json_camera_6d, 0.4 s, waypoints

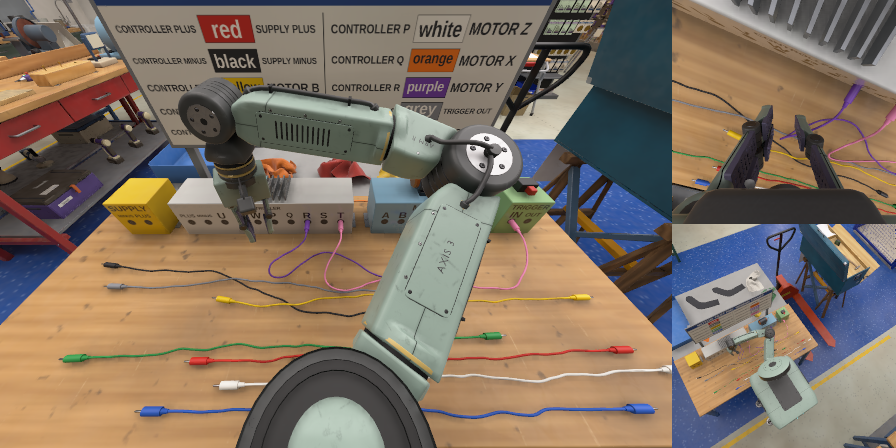R -169 8 495, 0 68 74, 93 -27 25, 28. Base. Head 0 46. Camera 477, 0 -69 -72
{"arm": {"position": [-0.169, 0.008, 0.495], "rotation": [-0.367, -0.685, 0.629, 0.930, -0.268, 0.251], "gripper": 0.028}, "base": [0.000, 0.000, 0.000], "head": [0.002, 0.807]}

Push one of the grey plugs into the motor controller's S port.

{"arm": {"position": [-0.295, 0.033, 0.469], "rotation": [-0.728, -0.510, 0.458, 0.685, -0.525, 0.504], "gripper": 0.028}, "base": [0.000, 0.000, 0.000], "head": [0.005, 0.805]}
